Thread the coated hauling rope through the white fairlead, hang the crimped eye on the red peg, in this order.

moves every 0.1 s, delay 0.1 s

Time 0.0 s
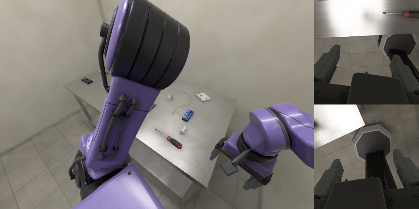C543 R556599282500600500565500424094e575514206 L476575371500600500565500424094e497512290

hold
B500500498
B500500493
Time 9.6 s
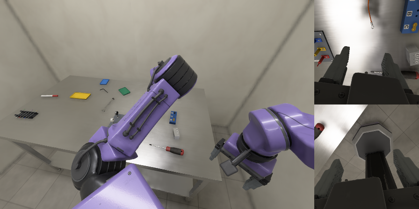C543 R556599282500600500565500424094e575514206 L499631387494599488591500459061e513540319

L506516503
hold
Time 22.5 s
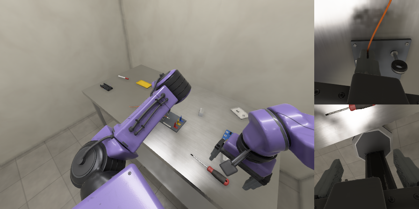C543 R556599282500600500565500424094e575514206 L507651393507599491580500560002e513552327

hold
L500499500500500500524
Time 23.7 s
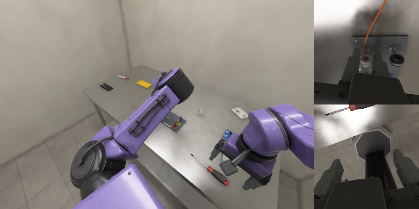C543 R556599282500600500565500424094e575514206 L507646392506599492578500562026e515549324

L522499479505486505500
L520500481505488505500
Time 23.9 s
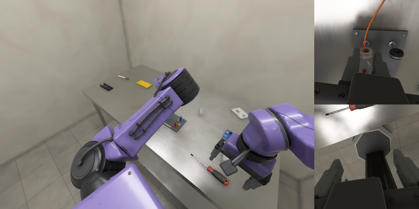C543 R556599282500600500565500424094e575514206 L511644389505600495574500568026e518548319

L515501485503491504500
L510500491502494502500
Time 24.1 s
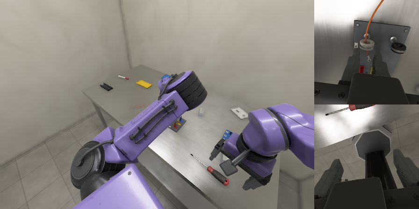C543 R556599282500600500565500424094e575514206 L514644386502600498568500573026e521547314

hold
hold
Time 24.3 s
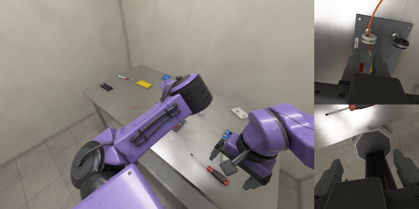C543 R556599282500600500565500424094e575514207 L516644384500600500565500576026e523547312

L500500499
hold
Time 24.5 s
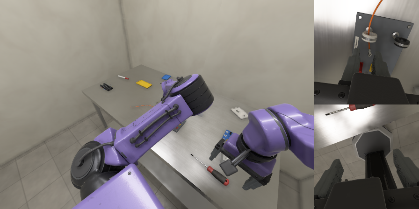C543 R556599282500600500565500424094e575514206 L517644384500600500564500577026e523547311

hold
L501501501498498502500
L501503502495496505497
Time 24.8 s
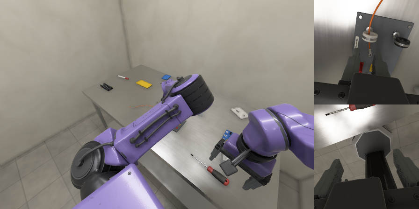C543 R556599282500600500565500424094e575514206 L517644383500600500564500577026e523547311

L501505503491494509500
L501507503487492511500
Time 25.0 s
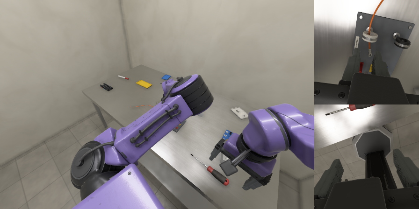C543 R556599282500600500565500424094e575514206 L517644384498600498563503578023e523548312

L502508504486490513500
L502508504485490514500
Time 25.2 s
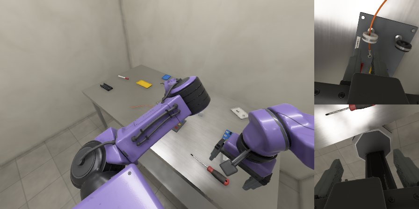C543 R556599282500600500565500424094e575514206 L517646384492599491559512580023e523551315

L501507504485490515500
L500507503486490514497
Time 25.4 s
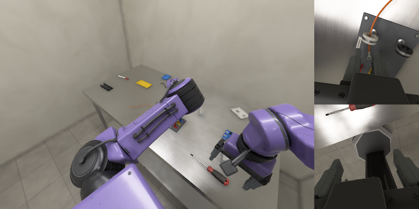C543 R556599282500600500565500424094e575514206 L518647385485597482553523582023e521556320

L499509502490492511500
L498511500494495507500
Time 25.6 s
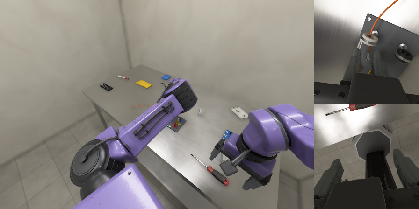C543 R556599282500600500565500424094e575514206 L518648385477593470544537582020e517563327

L497512497
L497512496499499501500
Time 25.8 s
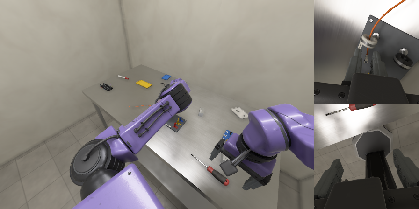C543 R556599282500600500565500424094e575514206 L517650385475591467541541582020e516565328

L497509496
hold
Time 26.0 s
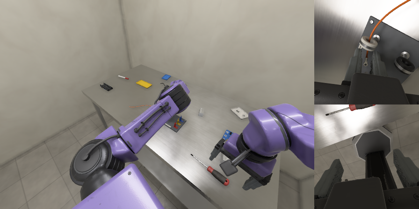C543 R556599282500600500565500424094e575514206 L517652385474590466540542582020e516566329

hold
L500500500
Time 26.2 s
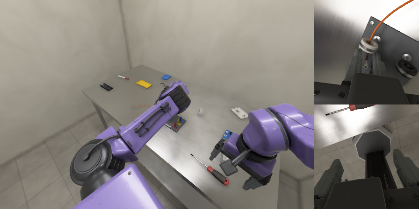C543 R556599282500600500565500424094e575514206 L516653385474590466539542582020e516567329

hold
hold
L500500500500500500480
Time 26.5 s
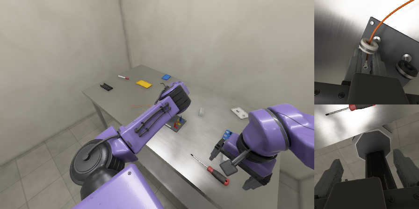C543 R556599282500600500565500424094e575514206 L516653385474590466540542582020e516567329

hold
hold
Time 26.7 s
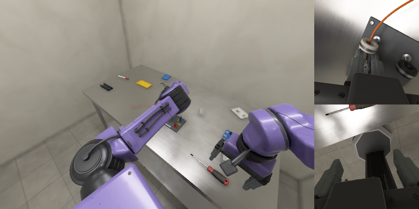C543 R556599282500600500565500424094e575514206 L516653385474590466540542582005e516567329

hold
L501499499501501499500
L502498498502502497500
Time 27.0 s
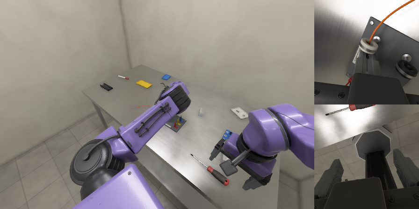C543 R556599282500600500565500424094e575514206 L516653385474590466540542582004e516567329

L504496496505504493500
L506495494508506489500e514479478
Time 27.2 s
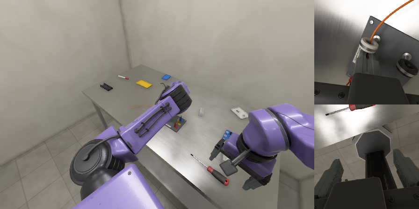C543 R556599282500600500565500424094e575514206 L517653384476591468541540582004e517566328

L508493492511507487500
L508492491512508486500
